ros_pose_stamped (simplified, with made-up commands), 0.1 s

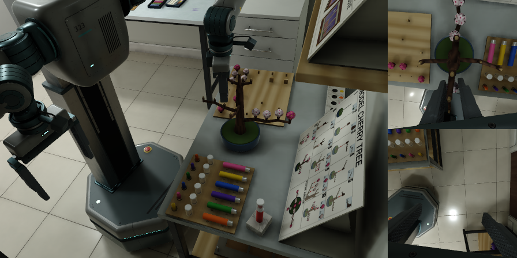R 382 -400 287, 0 0 -100, 0 -100 0, 128. L 521 106 205, -1 2 -100, 46 -89 -3, 25. Camera 950 -577 868, -46 54 -71, 82 55 -11
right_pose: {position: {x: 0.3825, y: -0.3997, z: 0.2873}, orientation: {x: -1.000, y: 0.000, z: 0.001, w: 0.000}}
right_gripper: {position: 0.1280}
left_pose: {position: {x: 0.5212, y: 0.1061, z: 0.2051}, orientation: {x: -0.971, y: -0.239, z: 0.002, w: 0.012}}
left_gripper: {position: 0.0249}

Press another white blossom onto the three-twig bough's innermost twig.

right_pose: {position: {x: 0.3824, y: -0.3996, z: 0.2875}, orientation: {x: -1.000, y: 0.000, z: 0.000, w: 0.000}}
left_pose: {position: {x: 0.5207, y: 0.1065, z: 0.1930}, orientation: {x: -0.971, y: -0.239, z: 0.001, w: 0.011}}
left_gripper: {position: 0.0000}
